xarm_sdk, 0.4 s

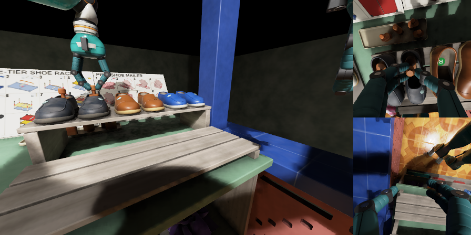R 376 -252 204, 0 1 -100, -68 74 1, 59, tips 0 -39 146, 12 37 147, -12 37 147. L 625 276 196, 4 6 -100, 31 -95 -4, 8, tips 0 12 145, 12 -14 146, -12 -13 146. Base. Head 0 15. Camera 190 0 203, 97 0 -26, 0 -100 0
right.set_servo_cartesian([376.4, -251.8, 204.3, 179.5, 0.2, -137.4])
right.set_gripper_position(397)
right.move_thumb(0.0, -38.7, 145.9)
right.move_index(11.5, 37.5, 146.6)
right.move_middle(-11.5, 37.2, 146.5)
left.set_servo_cartesian([625.3, 276.4, 195.8, -177.6, -3.1, 18.0])
left.set_gripper_position(55)
left.move_thumb(0.0, 12.0, 144.7)
left.move_index(11.5, -13.7, 146.0)
left.move_middle(-11.5, -12.9, 146.2)
base.move(0.0, 0.0, 0.0)
head.move(0.0, 15.0)

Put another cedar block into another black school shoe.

right.set_servo_cartesian([376.4, -251.9, 204.3, 179.5, 0.2, -137.4])
right.set_gripper_position(398)
right.move_thumb(0.0, -38.4, 145.8)
right.move_index(11.5, 38.1, 146.6)
right.move_middle(-11.5, 36.9, 146.6)
left.set_servo_cartesian([625.5, 275.8, 188.5, -177.6, -3.2, 17.9])
left.set_gripper_position(81)
left.move_thumb(0.0, 14.6, 145.2)
left.move_index(11.5, -16.0, 146.2)
left.move_middle(-11.5, -15.0, 146.3)
base.move(0.0, -0.1, 0.0)
